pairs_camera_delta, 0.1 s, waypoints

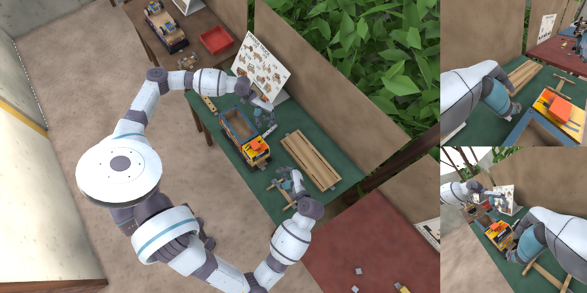R 280 147 1376, -62 -3 78, 45 -83 33, 20, tips 21 29 153, 23 86 155, 9 54 93. L 246 -123 1553, 7 82 57, -100 2 9, 18, tips 22 -31 153, 23 -85 155, 9 -54 92. Base. Camera 1574, -9 -41 -91

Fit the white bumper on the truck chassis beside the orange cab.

R: position x=+0 y=+0 z=+0 rotation rx=-0.7 ry=-0.1 rz=+0.2 thumb thumb_x=+1 thumb_y=+0 thumb_z=+1 index index_x=+0 index_y=+0 index_z=+0 middle middle_x=+0 middle_y=+0 middle_z=+0 | L: position x=+33 y=-21 z=+50 rotation rx=+16.2 ry=+11.1 rz=+17.7 grip=+1 thumb thumb_x=+0 thumb_y=+0 thumb_z=+0 index index_x=+0 index_y=+0 index_z=+0 middle middle_x=+0 middle_y=+0 middle_z=+0
